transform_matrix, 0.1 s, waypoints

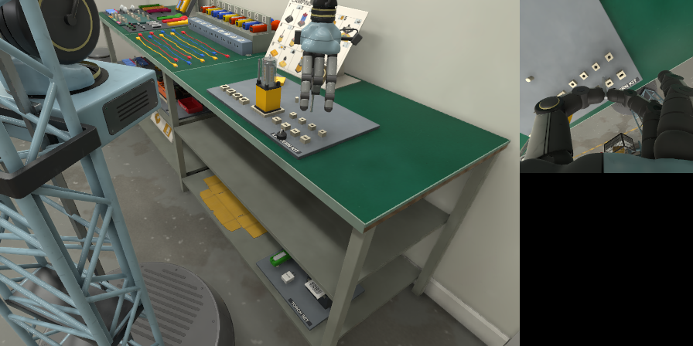R 508 -368 941, -6 -2 -100, -96 -28 7, 2, tips 0 -15 157, 30 95 176, 0 10 159, -30 95 176. Camera -335 -523 1288, 75 27 -60, 36 -93 2
matrix: 0.282 -0.957 -0.065 0.508 -0.959 -0.282 -0.020 -0.368 0.001 0.068 -0.998 0.941; gripper: 0.002; thumb: 0.000 -0.015 0.157; index: 0.030 0.095 0.176; middle: 0.000 0.010 0.159; ring: -0.030 0.095 0.176

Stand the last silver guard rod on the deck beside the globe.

matrix: 0.207 -0.975 -0.082 0.575 -0.978 -0.207 -0.002 -0.294 -0.015 0.081 -0.997 0.991; gripper: 0.000; thumb: 0.000 -0.009 0.154; index: 0.030 0.095 0.177; middle: 0.000 0.001 0.155; ring: -0.030 0.096 0.176
